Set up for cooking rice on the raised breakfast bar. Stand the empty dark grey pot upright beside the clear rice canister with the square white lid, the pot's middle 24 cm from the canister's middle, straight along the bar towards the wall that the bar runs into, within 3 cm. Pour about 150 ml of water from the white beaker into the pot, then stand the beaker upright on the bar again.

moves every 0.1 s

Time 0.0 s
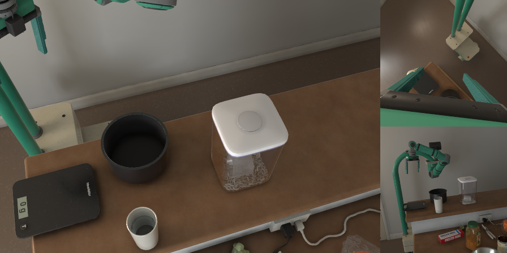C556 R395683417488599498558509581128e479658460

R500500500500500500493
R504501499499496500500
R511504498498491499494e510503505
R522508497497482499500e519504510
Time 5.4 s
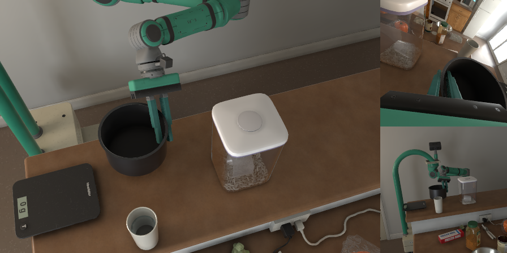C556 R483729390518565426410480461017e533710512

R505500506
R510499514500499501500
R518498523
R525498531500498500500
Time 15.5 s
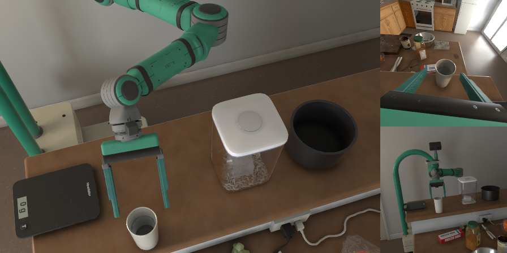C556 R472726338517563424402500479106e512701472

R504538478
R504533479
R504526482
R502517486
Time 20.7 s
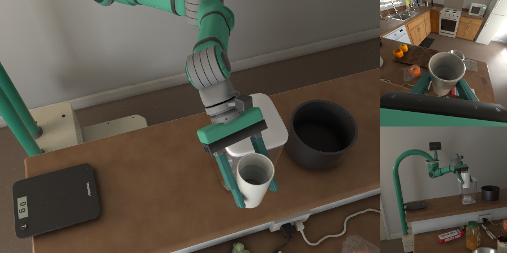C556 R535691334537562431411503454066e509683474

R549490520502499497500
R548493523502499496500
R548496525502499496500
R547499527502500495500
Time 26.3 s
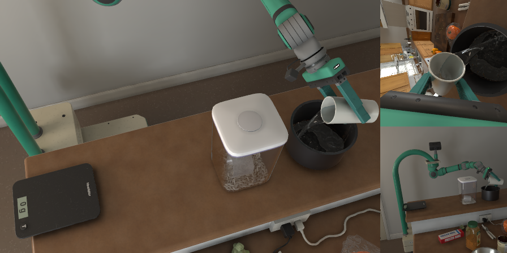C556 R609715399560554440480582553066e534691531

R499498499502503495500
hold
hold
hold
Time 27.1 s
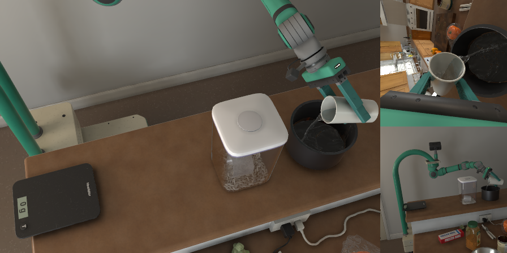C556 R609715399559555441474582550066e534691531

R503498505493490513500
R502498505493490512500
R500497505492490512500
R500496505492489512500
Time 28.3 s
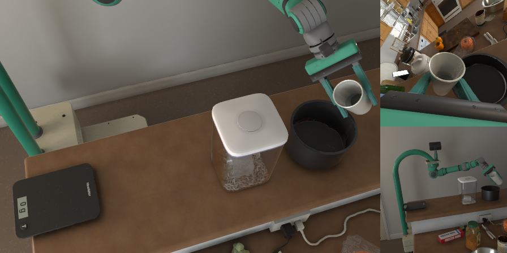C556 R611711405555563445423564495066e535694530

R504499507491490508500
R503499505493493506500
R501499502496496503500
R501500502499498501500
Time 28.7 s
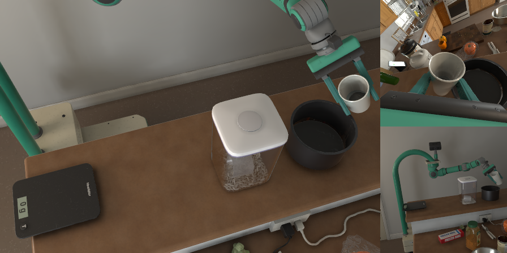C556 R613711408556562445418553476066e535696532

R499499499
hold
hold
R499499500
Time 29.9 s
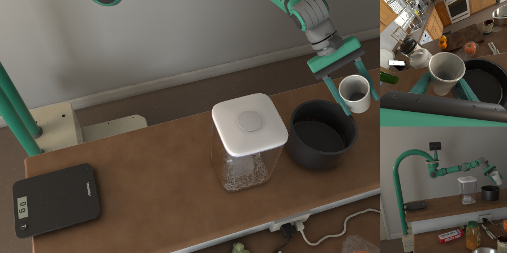C556 R613711408556562445418552476066e535696531

R491493487498499502500
R487489479497498503500
R484486472496498504500
R479483465495498505500
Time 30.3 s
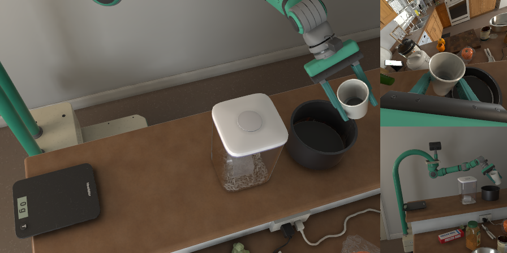C556 R608707399554563443416547472066e534694524

R474480460494497506500
R472479457494497506500
R471480457494497506500
R469481458494497507500
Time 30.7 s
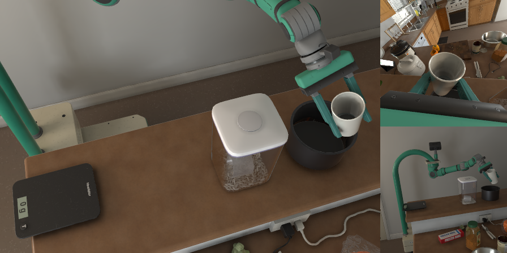C556 R596699381550563440414536465066e529689509

R467481458494497507500
R466483459494497507500
R465486460494498507500
R462487462495498506500
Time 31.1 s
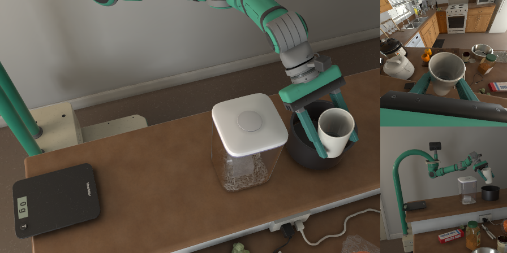C556 R582692363546562437412523459066e522685493

R459489463495498506500
R457491466496498506500
R457494468496499506500
R454497470496500505500e486502479
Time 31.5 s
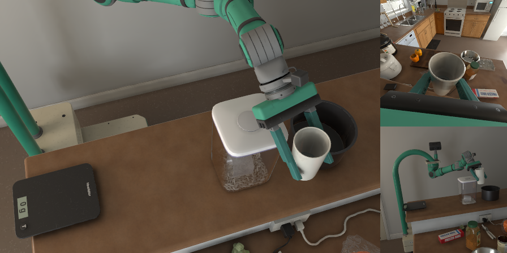C556 R563689347542562434411512455066e515682482

R452501474497500505500
R450503476498501504500
R449505478498502504500
R449509481498502503500
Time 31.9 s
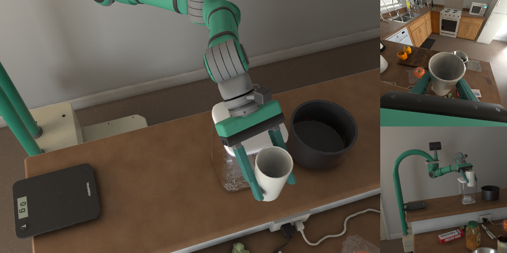C556 R542690336537562431410504456066e510683475

R449513484499503502500
R450516486500504502500
R449519488500505502500
R450522491500505501500
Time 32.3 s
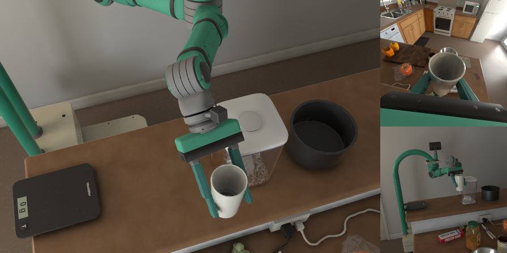C556 R522696330532562429409501460066e508686471

R452525494500505500500
R453529495500505500500e500518494
R454531496500506501500
R456533497500506501500
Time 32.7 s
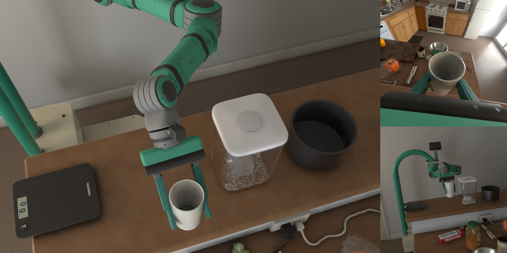C556 R498710327526562426405501468066e508693468

R459535498500506500500
R461539499500506500500
R465540500500505500500
R471540500501504500500
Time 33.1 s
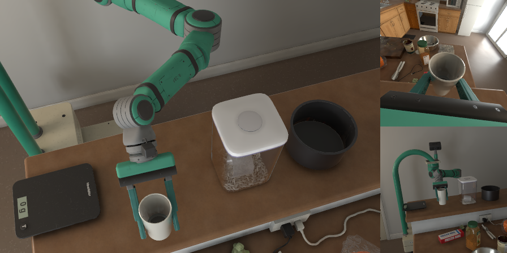C556 R482727326520562424403501475066e508702466

R477536500501504501500
R486529500500503501500
R493523501
R497516501
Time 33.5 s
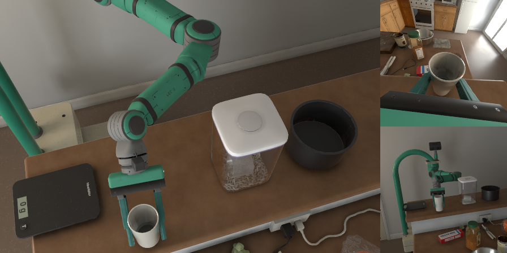C556 R475740326517562424402500479066e508710465

R498511501
R499505500
hold
hold
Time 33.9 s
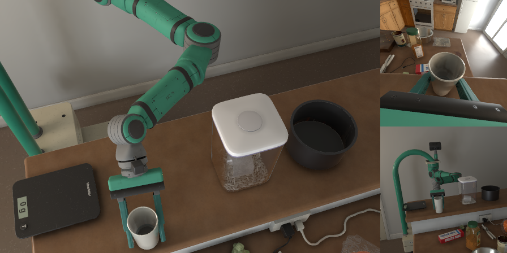C556 R474743326517562424402501479066e508712465

R500501500500500500539
hold
hold
hold
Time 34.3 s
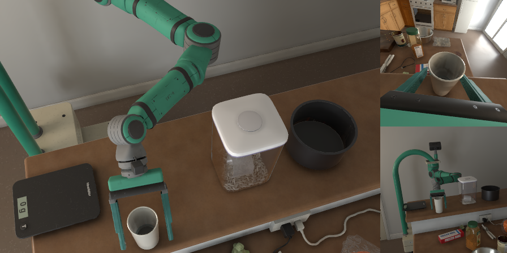C556 R474744326517562424402501479105e508712465

R499497503
R499492507
R498484514
R496476521
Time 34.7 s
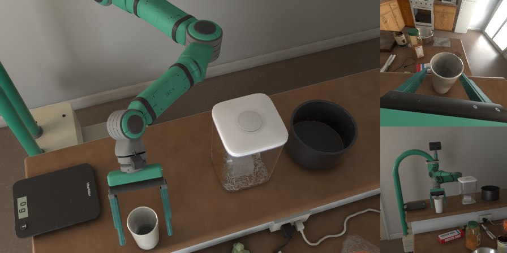C556 R474741328517562424402500479105e509710467

R494468527
R493463530
R494459531
R494458532
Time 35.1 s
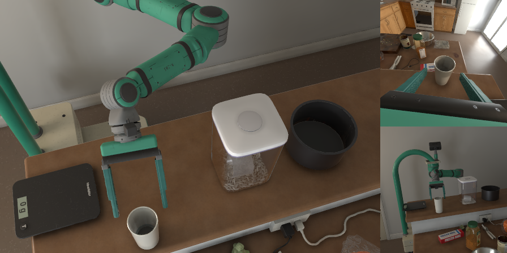C556 R471725342517562423402501479105e514701473

R494460530
R495463526
R495470521
R497479515
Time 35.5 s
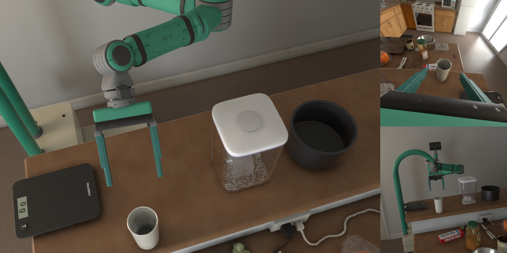C556 R468709353517562423402501479105e516691479

R498488508
hold
hold
hold
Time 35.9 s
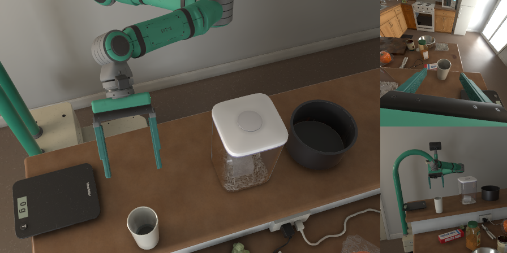C556 R468706356517562424402500479105e516689480

R500500500
R500500500
hold
hold
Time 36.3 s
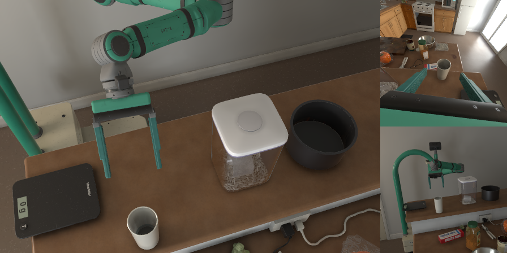C556 R468706355517562424402501479105e516689480

R500500500
hold
hold
hold
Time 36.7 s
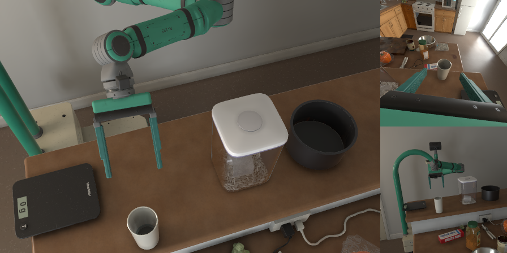C556 R468706356517562424402500479105e517689481

hold
hold
hold
hold
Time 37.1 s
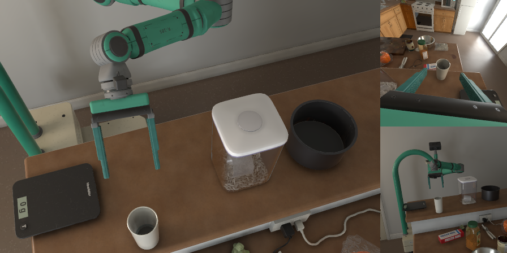C556 R467706355516562424402501479105e516689480

R503500501
hold
hold
hold
R498499500
hold
hold
hold
R500500500
done
